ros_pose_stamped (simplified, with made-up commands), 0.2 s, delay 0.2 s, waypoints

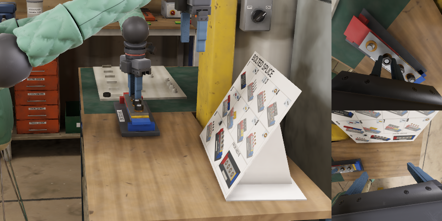R 604 -713 332, 0 0 -100, 0 -100 0, 110. L 561 -291 83, 1 0 -100, 38 -93 0, 23. Camera 164 -1978 581, 27 91 -30, 96 -28 3
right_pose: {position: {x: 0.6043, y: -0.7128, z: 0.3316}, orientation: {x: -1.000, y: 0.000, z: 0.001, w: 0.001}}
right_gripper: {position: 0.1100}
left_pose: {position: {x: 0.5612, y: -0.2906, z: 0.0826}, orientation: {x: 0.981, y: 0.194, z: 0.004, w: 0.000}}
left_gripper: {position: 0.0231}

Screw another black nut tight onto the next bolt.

right_pose: {position: {x: 0.6049, y: -0.7122, z: 0.3316}, orientation: {x: -1.000, y: 0.002, z: 0.002, w: 0.000}}
left_pose: {position: {x: 0.5613, y: -0.2913, z: 0.0824}, orientation: {x: 0.971, y: -0.240, z: 0.002, w: 0.000}}
left_gripper: {position: 0.0000}
